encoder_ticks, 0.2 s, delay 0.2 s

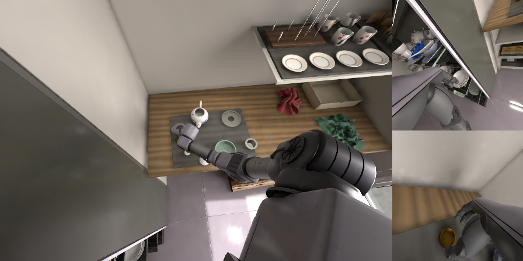R joints 8 7 63 -3 -35 16, 504 -356 70, 0 0 -100, 97 -23 0, 60, tips 15 9 125, 24 85 126, 5 84 125, -11 40 66, -27 38 60. L joints -53 2 115 1 -30 2, 130 280 111, -9 0 -100, -100 0 9, 96, tips 15 12 123, 26 -105 124, 5 -106 125, -16 -106 122, -40 -102 103. Torso joints 745. Base. Head -60 63. Camera 192 -54 988, 23 -39 -89, -86 -51 0
2140,2128,2762,2017,1651,2234,60,15,9,125,24,85,126,5,84,125,-11,40,66,-27,38,60,1446,2075,3352,2054,1711,2069,96,15,12,123,26,-105,124,5,-106,125,-16,-106,122,-40,-102,103,745,0,0,2048,1370,2767

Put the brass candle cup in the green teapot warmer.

2185,2120,2615,1996,1753,2247,52,15,13,125,24,81,126,5,79,125,-11,40,66,-27,38,60,1445,2075,3352,2054,1711,2069,96,15,12,123,26,-105,124,5,-106,125,-16,-106,122,-40,-102,103,745,0,0,2048,1372,2767
